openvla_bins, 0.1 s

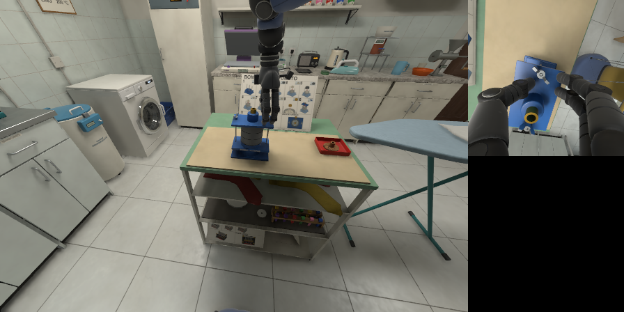R 128 -156 616, 7 81 58, 6 58 -81, 38, tips 0 -32 177, 15 29 178, -15 28 178. Base. Camera 465, 0 -78 -63

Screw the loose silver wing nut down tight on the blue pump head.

133 126 128 128 128 128 59 128 128 128 128 128 128 128 128 128 128 128 128
